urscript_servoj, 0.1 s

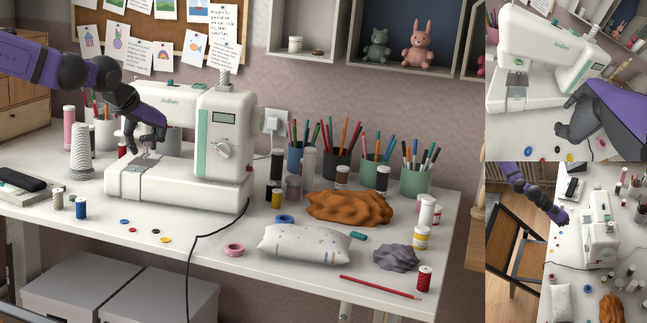R joints 68 -32 111 -29 -39 10, 218 -172 988, 19 9 -98, 68 -73 7, 15, tips 15 24 122, 15 71 123, 6 37 87, -9 31 78, -18 32 71. Torso joints 564. Base. Camera -1155 -514 1455, 94 8 -33, 10 -99 6
servoj([1.1804, -0.5534, 1.9448, -0.5136, -0.6830, 0.1704])
rq_move(215)
set_thumb([0.015, 0.024, 0.122])
set_index([0.015, 0.071, 0.123])
set_middle([0.006, 0.037, 0.087])
set_ring([-0.009, 0.031, 0.078])
set_little([-0.018, 0.032, 0.071])
set_torso([0.564])
set_base([0.000, 0.000, 0.0000])

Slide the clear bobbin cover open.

servoj([1.1789, -0.5536, 1.9454, -0.5105, -0.6838, 0.1687])
set_middle([0.006, 0.036, 0.087])
set_little([-0.018, 0.033, 0.071])
set_base([0.004, 0.018, -0.0460])
